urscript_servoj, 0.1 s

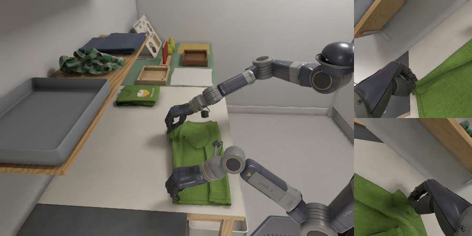R joints 52 76 -99 83 34 -36 55, 654 -246 858, 31 2 -95, 95 7 31, 0, tips 15 50 120, 23 55 126, 5 56 126, -12 48 121, -27 50 109. L joints -15 25 -6 90 -19 -65 24, 605 81 846, 31 2 -95, -95 -5 -31, 0, tips 11 -49 121, 22 -55 125, 5 -60 126, -12 -51 122, -27 -54 109. Torso joints 523. Base. Camera 545 588 1505, 9 -81 -57, -100 -9 -2
servoj([0.9007, 1.3237, -1.7313, 1.4410, 0.5954, -0.6285, 0.9531]) # right
rq_move(255) # right
set_thumb([0.015, 0.050, 0.120]) # right
set_index([0.023, 0.055, 0.126]) # right
set_middle([0.005, 0.056, 0.126]) # right
set_ring([-0.012, 0.048, 0.121]) # right
set_little([-0.027, 0.050, 0.109]) # right
servoj([-0.2620, 0.4382, -0.1003, 1.5765, -0.3385, -1.1258, 0.4239]) # left
rq_move(255) # left
set_thumb([0.011, -0.049, 0.121]) # left
set_index([0.022, -0.055, 0.125]) # left
set_middle([0.005, -0.060, 0.126]) # left
set_ring([-0.012, -0.051, 0.122]) # left
set_little([-0.027, -0.054, 0.109]) # left
set_torso([0.523])
set_base([0.000, 0.000, 0.0000])

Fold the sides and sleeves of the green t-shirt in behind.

servoj([0.9427, 1.2617, -1.7140, 1.5211, 0.4322, -0.7035, 1.0544]) # right
set_thumb([0.020, 0.076, 0.104]) # right
set_index([0.019, 0.033, 0.115]) # right
set_middle([0.005, 0.043, 0.119]) # right
servoj([-0.2636, 0.4146, -0.1018, 1.5932, -0.3483, -1.1033, 0.4369]) # left
set_thumb([0.020, -0.076, 0.104]) # left
set_index([0.020, -0.038, 0.116]) # left
set_middle([0.005, -0.045, 0.120]) # left
set_ring([-0.012, -0.052, 0.122]) # left
